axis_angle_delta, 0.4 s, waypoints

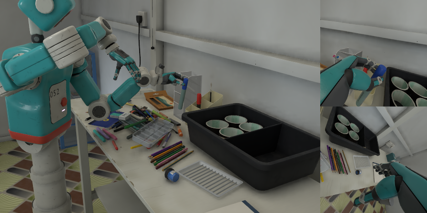R 297 47 292, 0 0 -100, 100 0 0, 63, tips 10 -8 81, 14 69 82, 3 70 83, -8 70 80, -19 69 68. L 411 330 214, 92 -1 -38, -9 -98 -19, 12, tips 10 -20 82, 16 -42 82, 4 -42 82, -6 -27 38, -14 -27 33. Camera 666 -821 541, -27 90 -34, 96 29 0

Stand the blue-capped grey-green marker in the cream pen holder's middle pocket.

right position: 0.0 0.0 0.0
left position: 6.1 9.6 2.6; rotation: -0.43 -0.64 0.64 22.7; gripper: 0.0; thumb: 0.2 -1.7 -0.7; index: -0.1 1.0 -0.3; middle: 0.0 0.8 -0.3; ring: 0.0 0.0 0.0; little: 0.0 0.0 0.0
